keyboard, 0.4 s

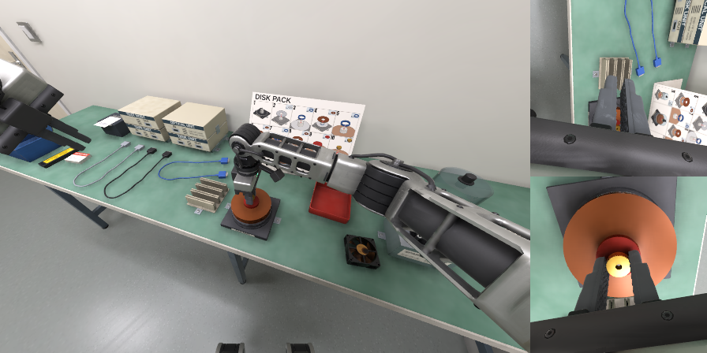R -44 440 340, 0 100 -1, -22 0 -97, 23. L -351 190 279, 0 88 48, 42 -44 80, 6. Base. Head 0 46. Camera 534, 0 72 70, 100 0 0

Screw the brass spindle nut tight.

R> q3 z15 L> z2
